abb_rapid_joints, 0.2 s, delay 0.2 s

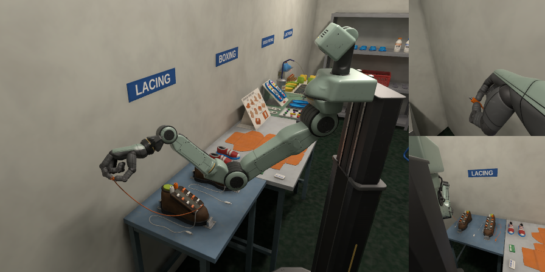R joints -6 48 86 26 -70 27, 853 225 431, 27 69 -67, 95 -9 29, 0, tips 23 44 128, 25 68 130, 8 54 76, -14 52 68. Torso joints 654. Base. Camera 508 1066 1002, 2 -90 -43, -100 -2 -1
MoveAbsJ [-6.0,48.2,85.8,26.2,-69.6,27.5], vmax, fine, tool0;
g_MoveTo 0.0;
Set_thumb [23.5,44.4,128.3];
Set_index [24.7,67.8,130.3];
Set_middle [8.0,53.9,76.1];
Set_ring [-14.2,52.1,67.9];
Set_torso [653.8];
Set_base [0.0,0.0,0.0];

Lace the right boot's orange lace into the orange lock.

MoveAbsJ [-8.9,52.3,66.0,14.7,-54.4,33.2], vmax, fine, tool0;
Set_thumb [25.5,56.5,123.0];
Set_index [27.8,53.9,121.6];
Set_ring [-14.2,51.8,68.0];
Set_base [0.2,0.0,0.0];
